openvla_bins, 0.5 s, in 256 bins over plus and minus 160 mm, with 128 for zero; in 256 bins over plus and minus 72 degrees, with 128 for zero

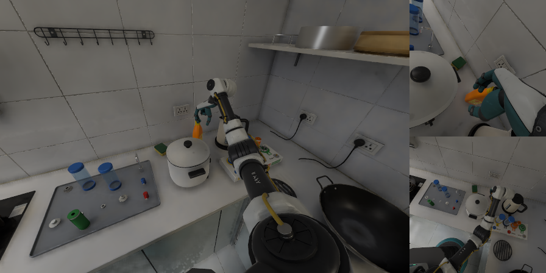R -9 -79 778, -4 82 57, -86 -32 40, 37, tips 15 21 125, 24 73 126, 7 72 125, -10 40 66, -22 39 59. Base. Head -45 34. Camera 1465, 2 -81 -58

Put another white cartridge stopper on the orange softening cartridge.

128 128 127 128 128 128 97 128 128 128 128 128 128 128 128 128 128 128 128 128 128 128 121 194 159 128 128
